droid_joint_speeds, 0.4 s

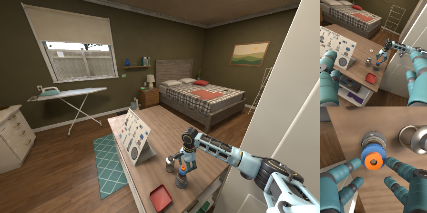R joints 33 62 -38 100 66 -92 29, 453 -357 942, 0 0 -100, 100 -3 0, 37, tips 18 -27 131, 19 26 131, -19 26 131, -19 -26 131. L joints 40 48 17 128 -70 85 -76, 379 182 1381, 41 -87 -27, -83 -48 28, 112, tips 19 66 131, 19 -66 131, -19 -66 131, -19 66 131. Torso joints 784. Base. Camera 137 -40 1518, 82 -39 -42, -43 -90 0

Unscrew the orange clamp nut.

[-0.20, -0.03, 0.19, 0.16, -0.06, -0.07, 2.24, 0.67, 0.000, 0.000, 0.000, 0.000, 0.000, 0.000, 0.000, 0.000, 0.000, 0.000, 0.000, 0.000, 0.00, 0.00, 0.00, 0.00, 0.00, 0.00, 0.00, 0.00, 0.000, 0.000, 0.000, 0.000, 0.000, 0.000, 0.000, 0.000, 0.000, 0.000, 0.000, 0.000, 0.000, 0.000, 0.000, 0.000]
